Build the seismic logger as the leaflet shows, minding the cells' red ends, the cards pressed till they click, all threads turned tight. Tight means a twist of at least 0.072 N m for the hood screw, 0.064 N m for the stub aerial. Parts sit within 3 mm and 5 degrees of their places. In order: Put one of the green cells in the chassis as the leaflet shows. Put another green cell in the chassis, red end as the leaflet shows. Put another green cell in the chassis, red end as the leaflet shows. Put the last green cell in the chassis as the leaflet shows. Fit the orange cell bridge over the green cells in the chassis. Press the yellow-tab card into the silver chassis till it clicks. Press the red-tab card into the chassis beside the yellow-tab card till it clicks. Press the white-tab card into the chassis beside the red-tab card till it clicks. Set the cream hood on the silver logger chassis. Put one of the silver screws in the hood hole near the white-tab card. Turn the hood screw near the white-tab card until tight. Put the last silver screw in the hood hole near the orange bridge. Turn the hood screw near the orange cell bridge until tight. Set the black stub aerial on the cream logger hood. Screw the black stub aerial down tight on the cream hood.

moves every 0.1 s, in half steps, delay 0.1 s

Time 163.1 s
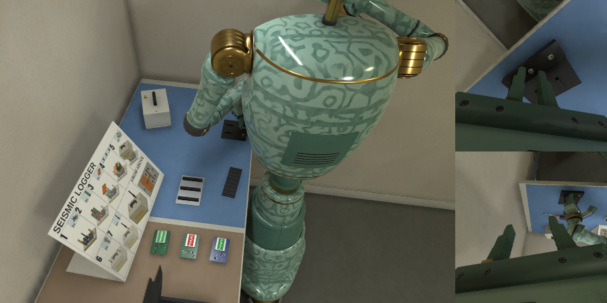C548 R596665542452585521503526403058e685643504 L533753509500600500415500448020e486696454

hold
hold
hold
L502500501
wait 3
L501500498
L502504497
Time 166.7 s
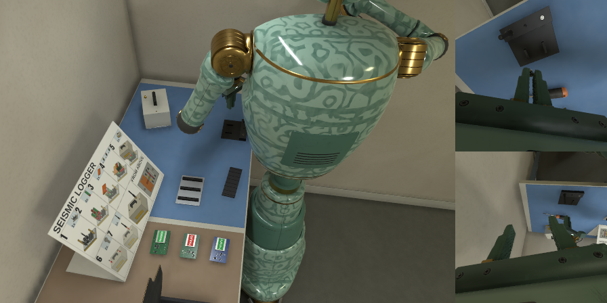C548 R596665542452585521503526403058e685643504 L513729516500600500437500422008e480694455

L383488538500442500500e460480503
L382486540500442500500e463478509
L382486540502442501500e467478514
L382486540502442501500e471478518
L382486540502442501500e475480525
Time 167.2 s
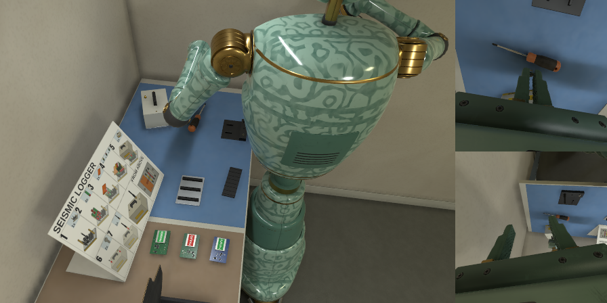C548 R596665542452585521503526403058e685643504 L481726526500600500488500401008e469688457

L382484540500442500500e477478533
L382484540499442502500e479476538
L384486541501442503500e482472545
L382486540502442501500e482468549
L387490538502444501500
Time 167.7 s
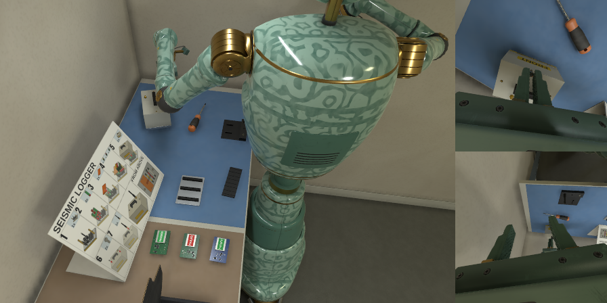C548 R596665542452585521503526403058e685643504 L449722537501600500543499410008e463681466

L408510529501454503500
L434528520501468503500
L466524511503484504500
hold
hold
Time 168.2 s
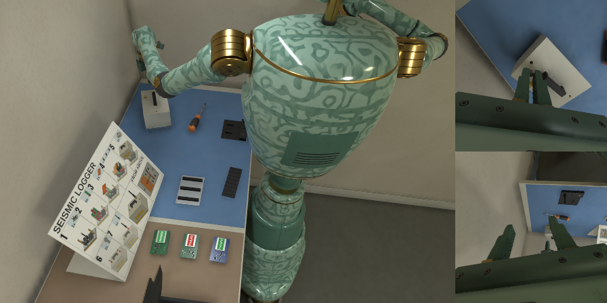C548 R596665542452585521503526403058e685643504 L430726543500600500569500428008e460674477

hold
hold
hold
L502500501
L501500503
hold
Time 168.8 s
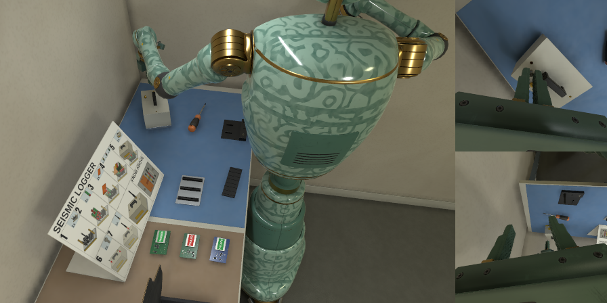C548 R596665542452585521503526403058e685643504 L431726543499600501569501427008e460675477

hold
hold
L503512499497500501500
L503524499495500502500
L500528500
L500524500
